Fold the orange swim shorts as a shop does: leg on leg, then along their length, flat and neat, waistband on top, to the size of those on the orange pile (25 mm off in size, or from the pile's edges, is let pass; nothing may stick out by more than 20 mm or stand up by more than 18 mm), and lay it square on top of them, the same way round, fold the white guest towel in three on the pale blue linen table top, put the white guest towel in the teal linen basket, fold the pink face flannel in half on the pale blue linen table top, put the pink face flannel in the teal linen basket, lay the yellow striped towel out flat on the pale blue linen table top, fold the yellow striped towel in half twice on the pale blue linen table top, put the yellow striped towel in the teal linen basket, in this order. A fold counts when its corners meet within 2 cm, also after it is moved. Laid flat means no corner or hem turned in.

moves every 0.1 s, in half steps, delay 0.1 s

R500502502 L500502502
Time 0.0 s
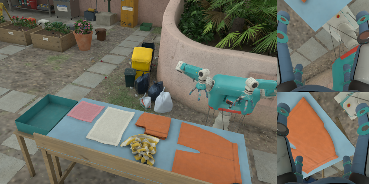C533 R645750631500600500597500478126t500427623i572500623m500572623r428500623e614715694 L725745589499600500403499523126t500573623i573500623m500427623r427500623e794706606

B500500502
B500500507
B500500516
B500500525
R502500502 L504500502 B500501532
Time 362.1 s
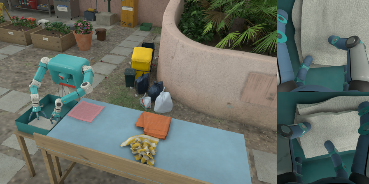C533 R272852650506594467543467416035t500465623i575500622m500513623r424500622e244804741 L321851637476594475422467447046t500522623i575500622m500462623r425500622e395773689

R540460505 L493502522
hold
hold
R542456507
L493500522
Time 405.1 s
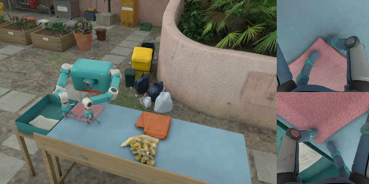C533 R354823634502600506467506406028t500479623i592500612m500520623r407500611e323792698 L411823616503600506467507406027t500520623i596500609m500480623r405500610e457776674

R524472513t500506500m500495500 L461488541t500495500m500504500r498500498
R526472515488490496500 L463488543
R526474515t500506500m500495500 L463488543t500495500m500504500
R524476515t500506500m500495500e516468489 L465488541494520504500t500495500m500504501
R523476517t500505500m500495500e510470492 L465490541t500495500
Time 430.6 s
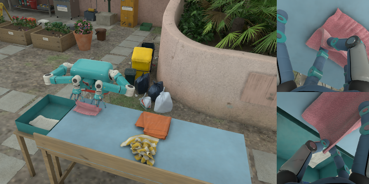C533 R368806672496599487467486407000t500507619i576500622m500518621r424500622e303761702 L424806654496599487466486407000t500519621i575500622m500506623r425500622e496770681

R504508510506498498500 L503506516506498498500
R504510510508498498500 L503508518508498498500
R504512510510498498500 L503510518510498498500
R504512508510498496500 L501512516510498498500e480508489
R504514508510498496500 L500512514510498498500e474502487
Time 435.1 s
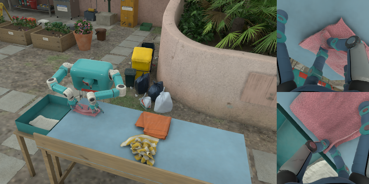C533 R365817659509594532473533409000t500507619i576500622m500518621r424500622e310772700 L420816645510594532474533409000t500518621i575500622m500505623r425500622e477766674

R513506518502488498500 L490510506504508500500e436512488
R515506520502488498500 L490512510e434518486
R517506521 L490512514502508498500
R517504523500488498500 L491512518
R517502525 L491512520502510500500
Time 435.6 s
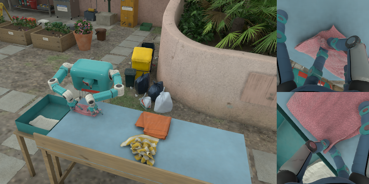C533 R364819657510593535474537411000t500507619i576500622m500518621r424500622e313773700 L418818642510593535475537411000t500518621i575500622m500505623r425500622e473765673

hold
hold
hold
R519496529496486500500t500512490i502500499m500476486r498500499 L493502522498508502500t500483491i502500499m500528476r498500499
R517498525492486500500t500497498i509500496m500485494r490500495 L493502520494508502500t500490496i510500495m500510490r490500495
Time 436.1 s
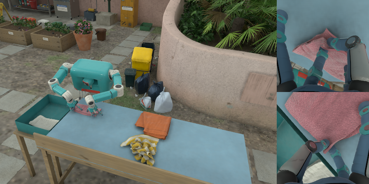C533 R364820656510593536474537411000t500507619i576500622m500518621r424500622e314773700 L418820641510593536475537411000t500518621i575500622m500505623r425500621e472766673

R517498523488486502500t500483503i513500493m500497500r484500490 L493502518490510502500t500498501i513500493m500486499r483500490
R515498520486488502500t500478503i515500491m500503502r485500490 L491500516488510502500t500502502i516500490m500476500
R514496516484490503500t500479503i511500492m500505503r488500491 L490500512488508504500t500504503i513500491m500477498r490500493
R512496514484490503500t500486501i508500493 L490502508486506506500m500481500r494500495
R510498512482490505500t500494501i505500496m500502501 L490504506484506505500i504500496m500492501r495500496
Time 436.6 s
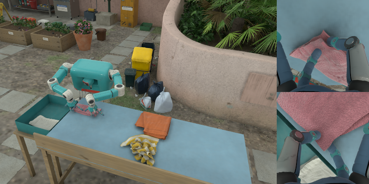C533 R363820654508596526473527408022t500483622i592500612m500519623r406500611e312773700 L417820639508596526473528408021t500519623i594500611m500484622r408500612e474765673

R510500510482492505500 L490504504482506505500m500498501
R508500506480492505500 L490502502482504507500i501500499
R508500504480494505500 L492502498482504507500i502500498
R508500502482494505500 L490502496484504505500i502500498
R506500502486494502500 L488500496486504504500i503500497
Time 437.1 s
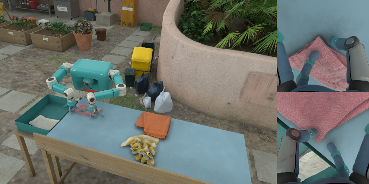C533 R362821650503599510472511405027t500480623i596500608m500520623r404500609e309771700 L416820635503599510472511404027t500520623i594500611m500480623r404500608e478764674

R506498502488494502500 L490500498488504504500
R506496502490494502500 L490500498490504502500
R508496504492492502500e538500493 L492498500492504502500
R508496506494492502500 L492496504494506502500
R512490512496494500500 L492494508
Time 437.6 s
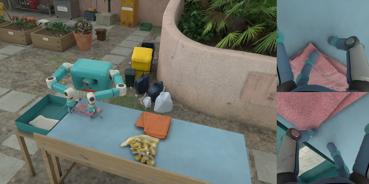C533 R360820645500600501472501404027t500480623i596500609m500520623r404500609e309769701 L415820630500600501472501404027t500520623i594500611m500480623r404500608e478764674

R512488516 L492490510
R512486516 L492486512500504500500
R515482518498492500500 L492482514
R515480520 L493480516
R513480520 L493480516
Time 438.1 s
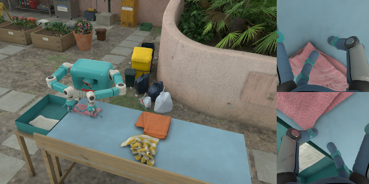C533 R360816644500600500472500404027t500480623i596500609m500520623r404500609e309767701 L414816629500600500473500404027t500520623i594500611m500480623r404500608e478763674

R515484520 L495484516e454504489
R515488520 L495490516
R515492520 L495494516
hold
hold
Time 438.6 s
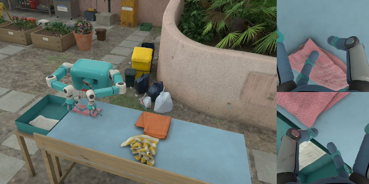C533 R360813644500600500472500404027t500480623i596500609m500520623r404500609e309765701 L414813629500600500473500404027t500520623i594500611m500480623r404500608e477760674

hold
R515500528500488500500t500492500m500508500 L497500524500510500500t500508500m500492501
R517498533500486500500t500491500m500509500 L499498532500514500500t500509500m500491501
R517496541498482500500 L503496540498516500500m500492500
R519494545498478500500 L505496544498520502500
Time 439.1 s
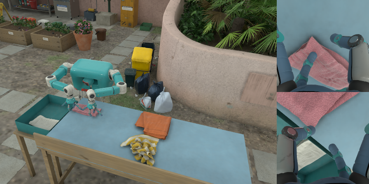C533 R361813646500600500476500403040t500472623i596500609m500526623r404500609e309765701 L415813631500600500468500405041t500527624i594500611m500473624r404500608e479760675

R520496547498478500500 L505496546498522502500
R520498547498478500500 L507498546500522500500
R517498545498478500500 L507498546500522500500
R517498545498478500500 L508500548498522502500
R517500543500480500500 L509500546498522502500
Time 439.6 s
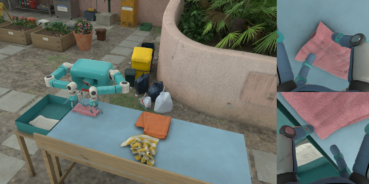C533 R365812657500600498495498400045t500471623i596500609m500529623r404500609e305765701 L417812642499600499451498413045t500529623i594500611m500471623r404500608e485759677

R517502541500480500500 L509500542500520500500
R517504541498480500500e508510498 L507502542500520500500
R517504543498480500500 L509504544498520502500e490510494
R517506543500480500500 L509506544498522502500e496514496
R517508543500480500500 L509508542498522502500e494522494
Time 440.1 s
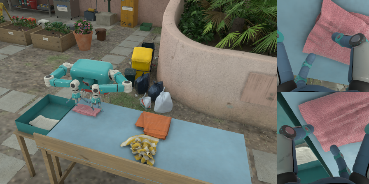C533 R369812667500600496514496401045t500471623i596500609m500529623r404500609e304765702 L420813653498600497434497425045t500529623i594500611m500471623r404500608e491759680

R515512542500480500500 L507512540500520502500e490520492
R515512540498482500500 L507512540500518500500e490518492
R513510532498486500500 L507508534500514500500e488524490
R511506524500490500500 L505506524500510500500e484522489
R507506516 L502504514500506500500
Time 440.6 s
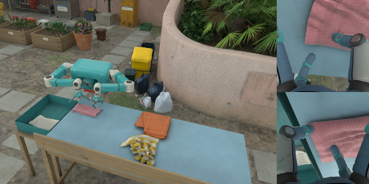C533 R372815676501600495530495405045t500471623i596500609m500529623r404500609e304766702 L422815662497600497423496436045t500529623i594500611m500471623r404500608e496759682

R502502508500498500500
hold
hold
R504504504 L498506504
R504510504 L498510506
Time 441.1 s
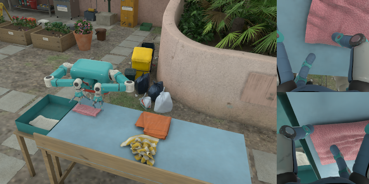C533 R373816677501600495532495405045t500471623i596500609m500529623r404500609e304767702 L422816662497600497422496438045t500529623i594500611m500471623r404500608e496759682

R504514504 L498514506
R502514504 L498514504
R502516504 L498514504
R504516504 L498516504
R504516502 L496516504
